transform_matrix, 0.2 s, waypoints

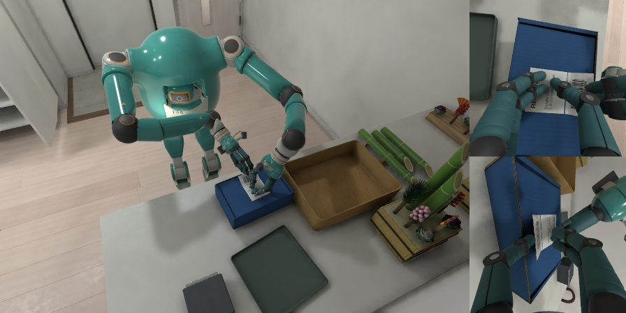R 540 142 115, 80 35 -49, 50 8 87, 26, tips 0 -29 146, 12 15 147, -12 15 146. L 614 145 101, 6 -53 -85, -98 -21 6, 4, tips 0 12 146, 12 -11 146, -12 -7 145. Base. Camera 1093 -94 897, -61 21 -76, 31 95 1
right matrix: -0.336 0.496 0.801 0.540 0.935 0.076 0.345 0.142 0.110 0.865 -0.489 0.115; gripper: 0.026; thumb: 0.000 -0.029 0.146; index: 0.012 0.015 0.147; middle: -0.012 0.015 0.146
left matrix: 0.209 -0.976 0.064 0.614 -0.824 -0.211 -0.525 0.145 0.526 0.057 -0.849 0.101; gripper: 0.004; thumb: 0.000 0.012 0.146; index: 0.012 -0.011 0.146; middle: -0.012 -0.007 0.145
base: 0.000 0.000 0.000

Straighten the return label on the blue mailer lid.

right matrix: -0.338 0.499 0.798 0.523 0.935 0.084 0.344 0.140 0.105 0.862 -0.495 0.117; gripper: 0.027; thumb: 0.000 -0.027 0.145
left matrix: 0.205 -0.978 0.050 0.613 -0.828 -0.200 -0.523 0.146 0.522 0.065 -0.851 0.095; gripper: 0.011; middle: -0.012 -0.020 0.151
